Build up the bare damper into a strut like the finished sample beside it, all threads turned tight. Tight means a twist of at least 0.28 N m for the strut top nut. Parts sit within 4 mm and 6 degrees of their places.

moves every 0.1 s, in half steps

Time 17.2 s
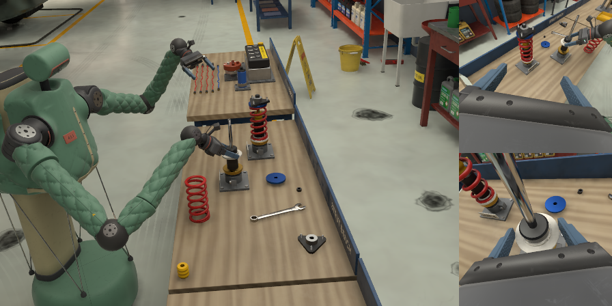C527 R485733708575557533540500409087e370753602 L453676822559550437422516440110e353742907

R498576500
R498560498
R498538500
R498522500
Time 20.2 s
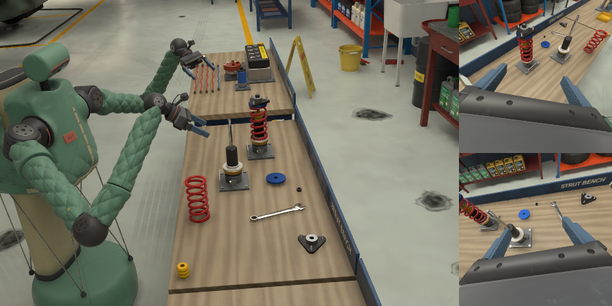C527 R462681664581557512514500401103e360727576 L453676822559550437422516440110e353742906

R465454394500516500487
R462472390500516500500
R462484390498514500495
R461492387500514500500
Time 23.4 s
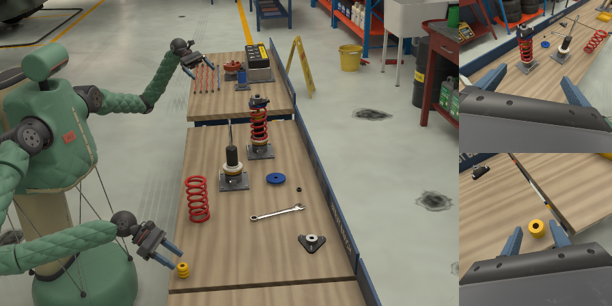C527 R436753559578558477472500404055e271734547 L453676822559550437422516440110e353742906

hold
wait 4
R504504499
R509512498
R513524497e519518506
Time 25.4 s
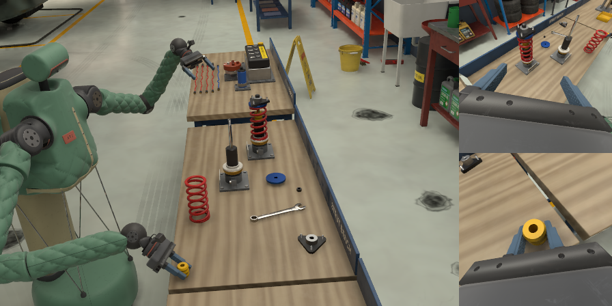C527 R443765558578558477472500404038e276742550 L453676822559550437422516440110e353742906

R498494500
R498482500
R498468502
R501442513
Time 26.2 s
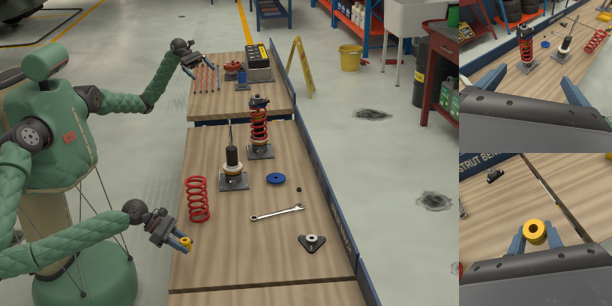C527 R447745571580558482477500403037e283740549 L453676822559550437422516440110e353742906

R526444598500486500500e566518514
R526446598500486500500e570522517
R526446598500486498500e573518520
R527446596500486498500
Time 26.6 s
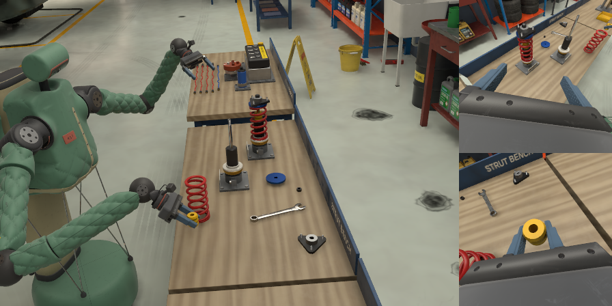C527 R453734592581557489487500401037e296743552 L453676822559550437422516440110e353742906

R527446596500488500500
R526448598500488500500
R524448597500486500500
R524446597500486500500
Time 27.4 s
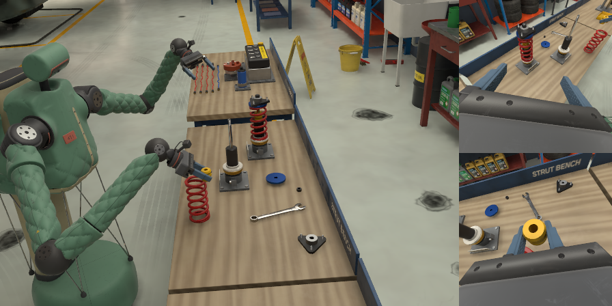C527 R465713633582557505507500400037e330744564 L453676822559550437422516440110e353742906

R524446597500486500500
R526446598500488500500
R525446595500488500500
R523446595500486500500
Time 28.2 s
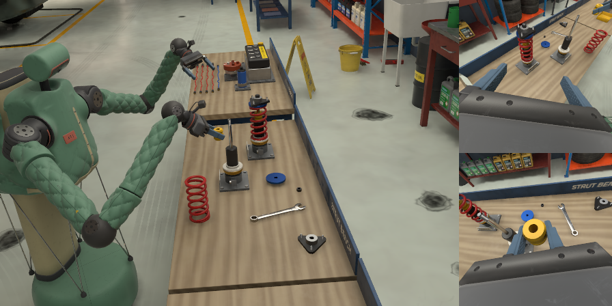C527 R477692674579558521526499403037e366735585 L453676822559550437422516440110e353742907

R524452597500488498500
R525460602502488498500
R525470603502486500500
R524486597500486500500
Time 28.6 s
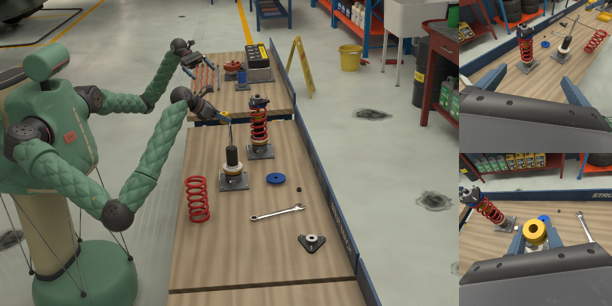C527 R483685696577558528535500406037e380729598 L453676822559550437422516440110e353742907

R522496587500488500500
R515500565500492498500
R508500541500494498500
R501498516
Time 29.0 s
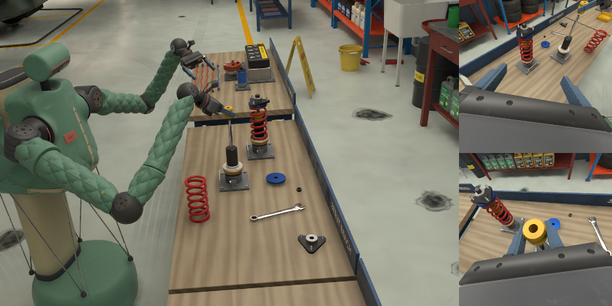C527 R487686709575557533540499408037e386728607 L453676822559550437422516440110e353742907

hold
hold
R498498500
hold
hold
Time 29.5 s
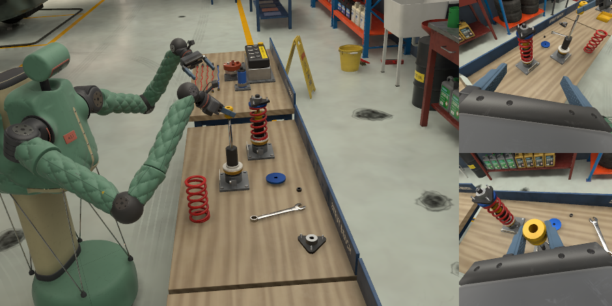C527 R487686709575557533540500409037e386728608 L453676822559550437422516440110e353742907

R497496497
hold
hold
R497498497
hold
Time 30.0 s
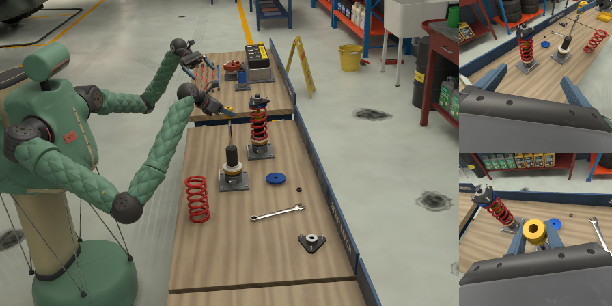C527 R487686709575557533540500408037e386728608 L453676822559550437422516440110e353742907

hold
R497502497
R498510498
R498520498
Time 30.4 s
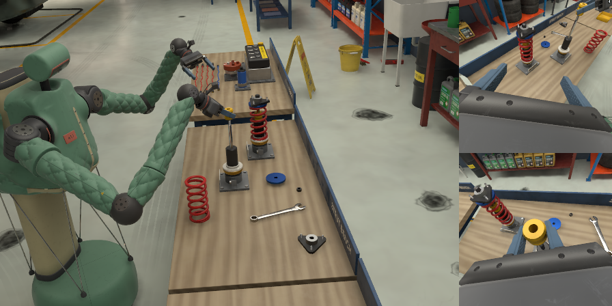C527 R487688708575557533540500408037e386729607 L453676822559550437422516440110e353742907

R498528500
R496538499
R496544499
R496556499
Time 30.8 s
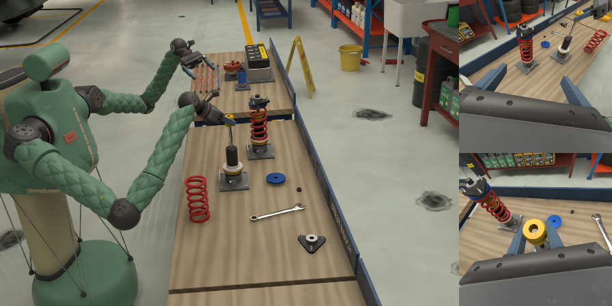C527 R486696708575557533540500408038e383733607 L453676822559550437422516440110e353742907

R498568498
R498576498
R498576498
R498572500
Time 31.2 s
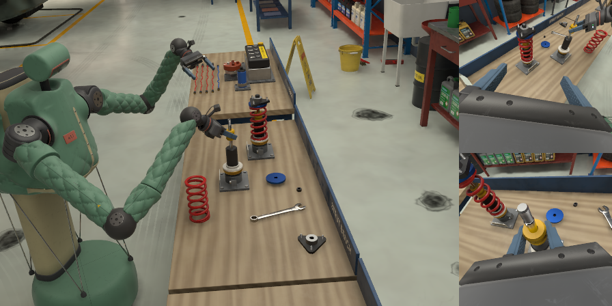C527 R487713708575557533540500409037e378743605 L453676822559550437422516440110e353742907

R496558499
R497540497
R498522498
R498506500
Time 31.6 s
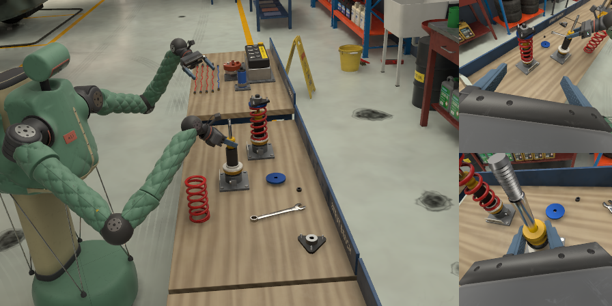C527 R487721708575557533540500408037e375748605 L453676822559550437422516440110e353742907

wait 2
R496498499500500500517
hold
R498498498
hold
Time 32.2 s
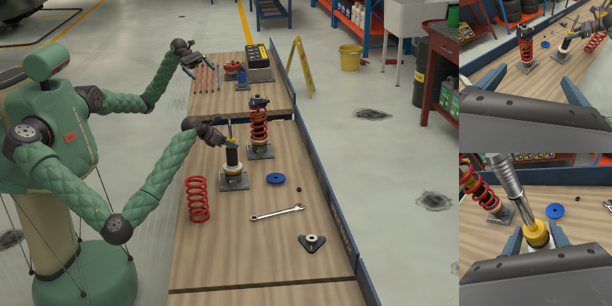C527 R487721708575557533540499408054e374749605 L453676822559550437422516440110e353742907

R497494497
R487488495
R474478488
R453462480
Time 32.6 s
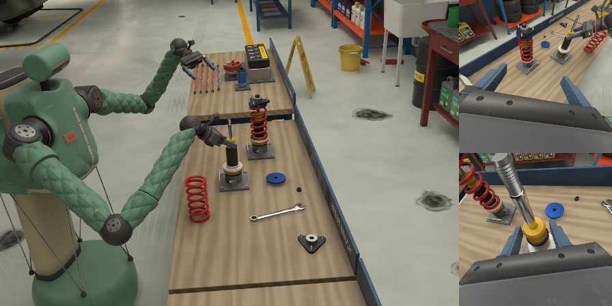C527 R484719707575557533540500408054e374748603 L453676822559550437422516440110e353742907

R434448472
R427442468
R429444468
R444456476
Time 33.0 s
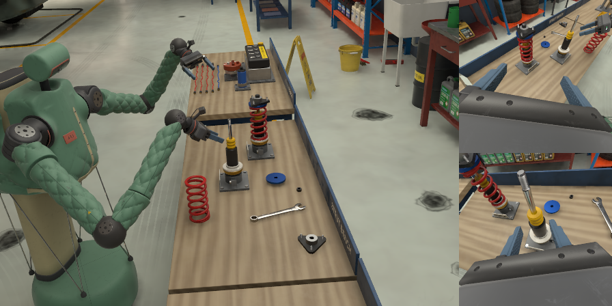C527 R470709701575557533540499408054e370745596 L453676822559550437422516440110e353742907

R465472484
R483486492
hold
hold
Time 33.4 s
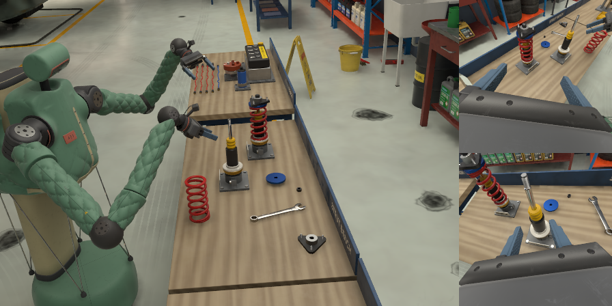C527 R466705699575557533540499408054e369743593 L453676822559550437422516440110e353742907

hold
hold
Re501476488
Re500448469
Re499432459
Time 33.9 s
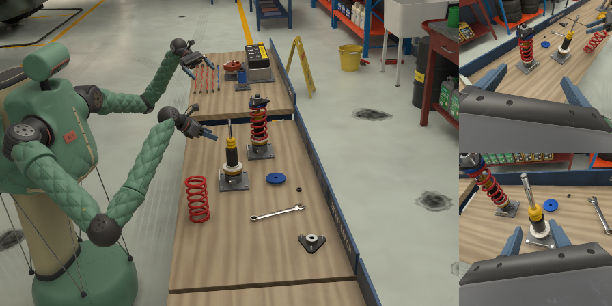C527 R466705699575557533540499408054e368738590 L453676822559550437422516440110e353742906

Re498432461
Re499430467
Re498428469
Re498426471
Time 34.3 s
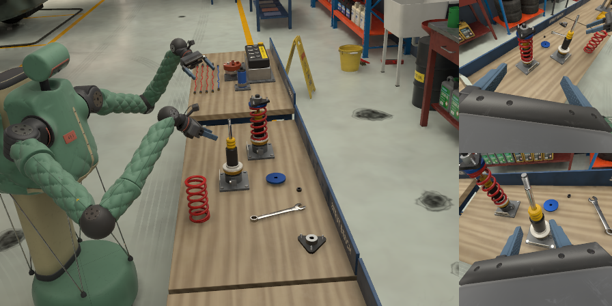C527 R466705700575557532540499408054e367723581 L453676822559550437422516440110e353742907

Re497432475
Re498430479
Re498428481
Re499428485
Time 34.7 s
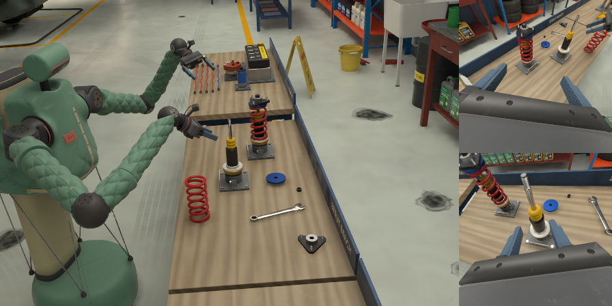C527 R466705700575557533540499408054e366708575 L453676822559550437422516440110e353742907

Re498434489
Re498434491
Re499430496
Re499434496 Le502500500
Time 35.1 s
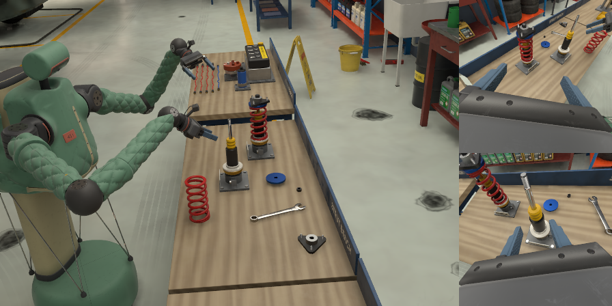C527 R466705700575557533540500408054e364693572 L453676822559550437422516440110e352742906

Re497432495
Re498436500
Re499432504
hold
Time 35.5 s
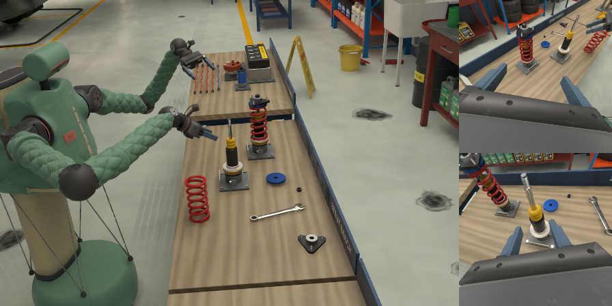C527 R466705700575557533540499408054e363678571 L453676822559550437422516440110e353742906

hold
hold
hold
hold
R493500486500504500503
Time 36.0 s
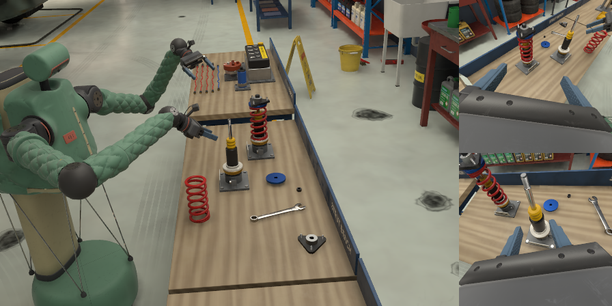C527 R466705699575557533540500408054e363677571 L453676822559550437422516440110e353742906

R488504471500506500510
R479510446500510500500e469508473
R471516424500512500509e451508461
R465518405500516500500e437516452
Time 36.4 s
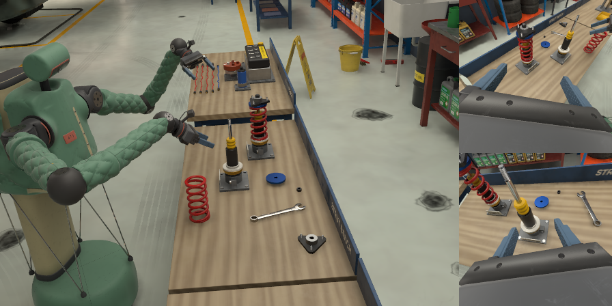C527 R461708687577557527533499406073e355678566 L453676822559550437422516440110e353742906

R463522398502518500509e431524450
R464522398500518500500e432524455
R463524396500518500509e426518455
R462524400500518500500e428518462
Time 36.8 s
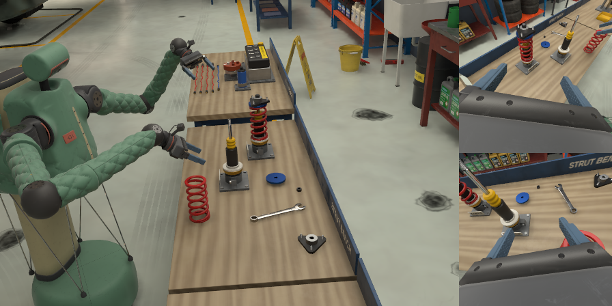C527 R454714665580557517520500402091e339682555 L453676822559550437422516440110e353742906

R464522400500518500508e424520461
R465520405500518500500e431518469
R469518414500516500500e438514474
R476512438500512500500
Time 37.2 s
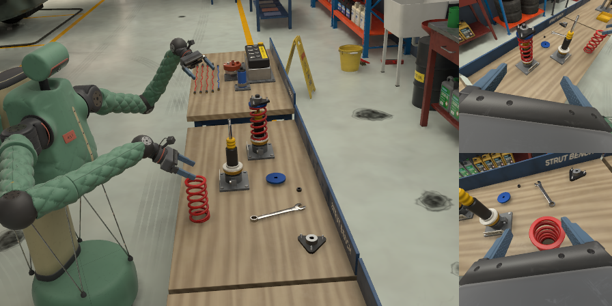C527 R447718646582557507508500400099e322685547 L453676822559550437422517440110e353742906

R484510460
R492502482500504500500
R497498493500502500503
R498496500
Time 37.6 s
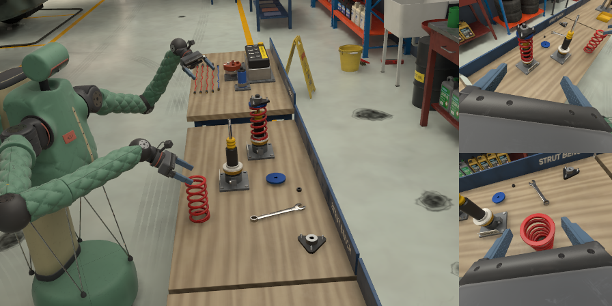C527 R446719643582557505506500400102e318686545 L453676822559550437422516440110e353742906

hold
hold
hold
R502506498
R508514500
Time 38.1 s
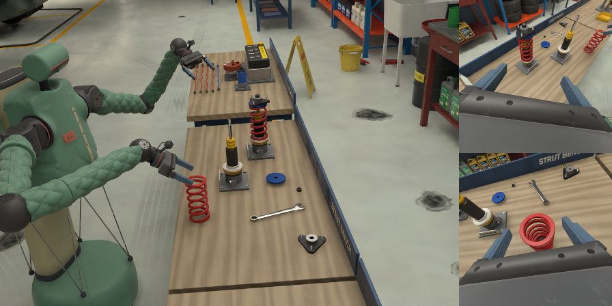C527 R446720643582557505506500400102e318687545 L453676822559550437422516440110e353742906

R514524501
R516532501
R516538501e523516509
R518536500500498500500e519512506
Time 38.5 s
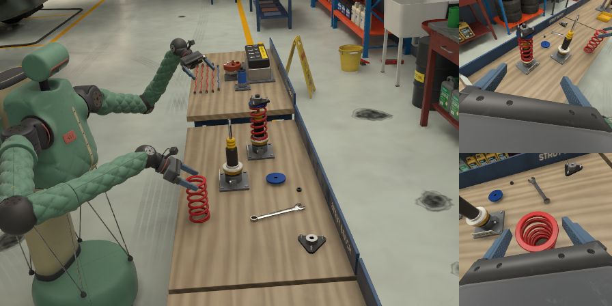C527 R450728643582558505506500400102e321690547 L453676822559550437422516440110e353742906

R515526499
R510518500
R504506499
hold
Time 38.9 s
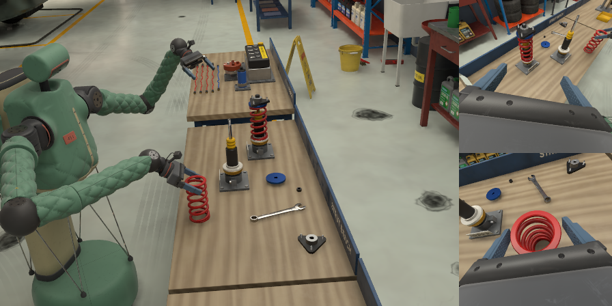C527 R453731643582558506507500400102e323691547 L453676822559550437422516440110e353742906

hold
R496498499500500500470
hold
hold
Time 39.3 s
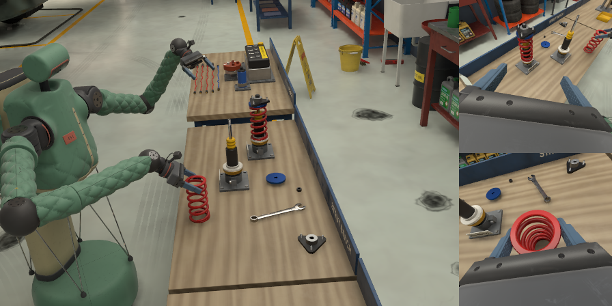C527 R452731644582558506507500400083e323691547 L453676822559550437422516440110e353742906

hold
R498496500
R498482498
R498464498
R498428500e506472501
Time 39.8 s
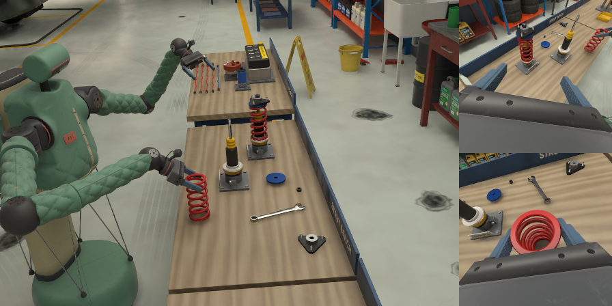C527 R453728643581558506507500400084e323690547 L453676822559550437422516440110e353742907

R494396501e505456503 Le500492500
R497376503e507446504
R500376508e516448510
R506380518500496498500e520450510
